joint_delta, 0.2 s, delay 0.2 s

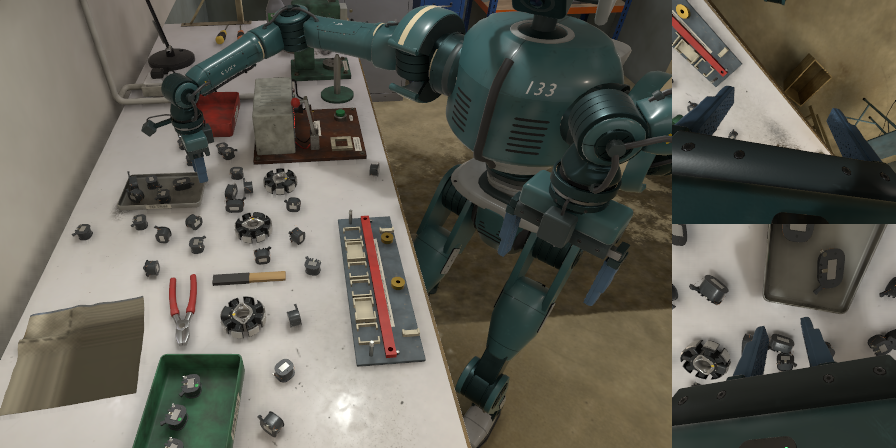R joints 82 81 -94 78 -89 79 16, 410 -564 884, -1 0 -100, -31 -95 1, 39. L joints -29 130 48 121 125 -82 54, 351 225 1101, 0 0 -100, 0 100 0, 110. Torso joints 389. Base. Camera 847 340 1568, -52 -53 -67, -71 71 -1

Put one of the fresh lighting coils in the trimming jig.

R489410457231573465378500 L501500501499502498499500 T499 B500500500
